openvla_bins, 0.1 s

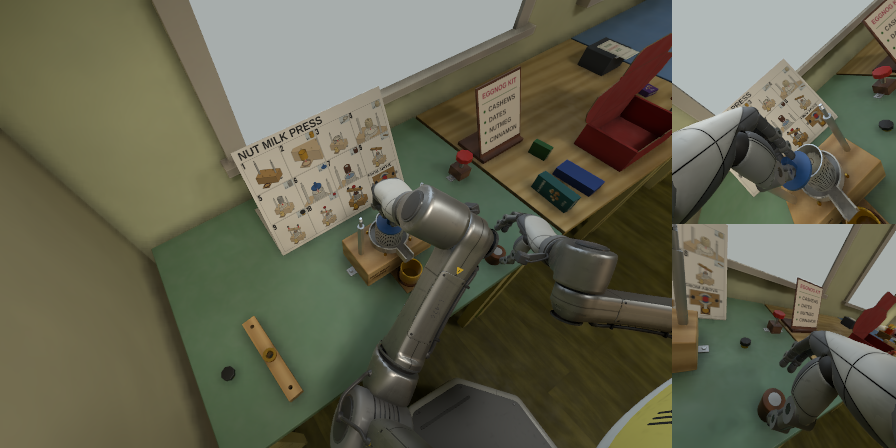R 406 46 794, -15 37 92, 20 -90 40, 68, tips 12 9 134, 26 93 135, 7 93 136, -11 43 71. L 120 -18 709, 1 44 90, 35 84 -41, 6, tips 16 -36 134, 26 -58 136, 7 -59 135, -11 -47 60. Base. Camera 789, -7 -56 -83

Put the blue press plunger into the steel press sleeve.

128 128 128 128 128 128 167 128 128 128 128 128 128 128 128 128 128 128 128 129 127 135 128 128 128 0 128 128 128 128 128 128 128 128 128 128 128 128 128 128 128
